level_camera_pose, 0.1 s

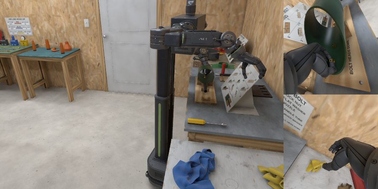R 489 343 876, 19 98 -9, 88 -21 -43, 45, tips 12 11 105, 18 67 105, 3 68 105, -11 68 102, -23 70 92. L 538 653 1723, 0 100 0, -29 0 96, 2, tips 15 -28 90, 15 -50 91, 5 -36 61, -8 -34 54, -18 -33 49. Base. Camera 1595, -1 43 90, 100 3 0
R622586469519598491588479457045t500500500i500500500m500500500r500500500l500500500 L635663681500600500471500596002t500500500i500500500m500500500r500500500l500500500 B500500500

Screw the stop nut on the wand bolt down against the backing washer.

R622586469519598491588479457044 L634663680500600500524500597000t502481488i504518487m500500497r500500498l501500498
